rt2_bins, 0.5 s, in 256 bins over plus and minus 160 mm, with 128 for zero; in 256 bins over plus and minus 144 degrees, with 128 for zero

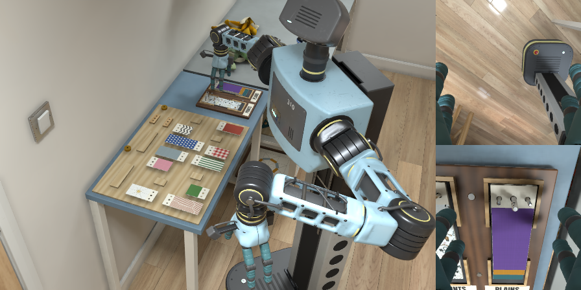R 28 -719 59, -2 0 -100, -62 -78 2, 97, tips 19 -58 132, 19 56 132, -19 56 132, -19 -56 132. L 383 369 397, 0 0 -100, 0 -100 0, 112, tips 19 66 131, 19 -66 131, -19 -66 131, -19 66 131. Base. Camera 676 936 1288, -27 -69 -67, -94 35 2

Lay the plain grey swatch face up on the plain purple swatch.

0 187 194 138 128 127 165 1 128 128 128 128 128 128 128 128 128 128 128 128 128 128 128 128 128 128 0 128 128 128 128 128 128 128 128 128 128 128 128 128 128 128
